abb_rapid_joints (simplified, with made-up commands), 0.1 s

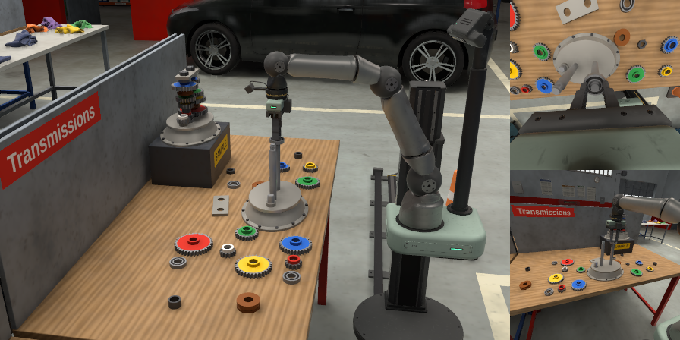R joints 78 19 11 65 -4 96 24, 209 -485 249, 0 0 -100, -100 4 0, 28. Torso joints 318. Camera 1920 -252 863, -91 -16 -39, -17 99 -2
MoveAbsJ [78.2,19.3,11.0,64.6,-3.7,96.5,24.0], v10, fine, tool0;
g_MoveTo 27.9;
Set_torso [318.1];

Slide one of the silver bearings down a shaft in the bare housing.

MoveAbsJ [78.2,18.9,10.8,67.5,-3.5,94.0,23.9], v150, fine, tool0;
